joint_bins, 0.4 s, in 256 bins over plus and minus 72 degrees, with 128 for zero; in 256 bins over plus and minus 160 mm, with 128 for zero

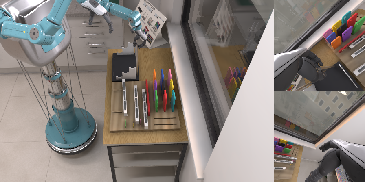R joints 93 4 -39 73 37 -115 40, 539 -73 751, 0 0 -100, 100 0 0, 96, tips 15 -12 123, 21 106 124, 4 106 125. L joints 41 38 -35 70 40 -83 46, 501 376 304, -33 -22 -92, -76 -51 40, 21, tips 16 -29 124, 21 -65 125, 4 -64 125. Torso joints 604. Base. Camera 1171 -928 1466, -31 59 -75, 89 46 0

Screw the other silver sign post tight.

128 128 128 128 128 128 128 255 128 128 128 128 128 128 128 128 128 128 128 128 128 128 128 128 22 127 123 128 128 134 128 128 134 128 128 128 128 128
